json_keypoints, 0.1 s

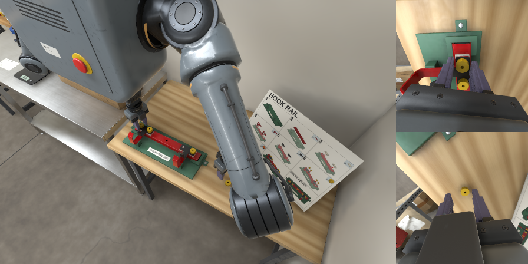R 99 -339 85, 0 0 -100, 93 -36 0, 42. L 136 126 67, -1 0 -100, 97 -23 -1, 34. Base. Camera -299 -445 917, 51 30 -81, 50 -87 -1
{"right": {"points": [99.2, -338.9, 205.3, 70.6, -327.3, 85.3, 128.0, -349.7, 85.2]}, "left": {"points": [136.5, 126.3, 187.3, 162.1, 120.3, 67.2, 109.7, 132.5, 67.5]}, "base": [0.0, 0.0, 0.000]}

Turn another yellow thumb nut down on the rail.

{"right": {"points": [94.9, -357.5, 185.2, 65.3, -348.7, 65.3, 124.6, -365.5, 65.2]}, "left": {"points": [136.5, 126.6, 187.3, 162.2, 132.2, 67.2, 109.6, 120.7, 67.5]}}
